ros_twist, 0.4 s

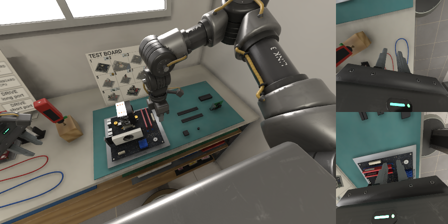R 452 -110 127, 0 0 -100, -100 -3 0, 24. L 429 332 188, 0 -1 -100, -93 37 0, 27. Base. Head -20 51. Camera 122 -26 571, 60 -22 -77, -35 -94 0

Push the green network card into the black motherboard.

right_twist: {linear: {x: 0.021, y: -0.269, z: -0.019}, angular: {x: -0.01, y: 0.00, z: 0.02}}
right_gripper: {position: 0.024}
left_twist: {linear: {x: 0.000, y: 0.000, z: 0.000}, angular: {x: 0.00, y: 0.00, z: 0.00}}
left_gripper: {position: 0.027}
cmd_vel: {linear: {x: 0.000, y: 0.000}, angular: {z: 0.000}}
head: {pan: 0.00, tilt: 0.00}
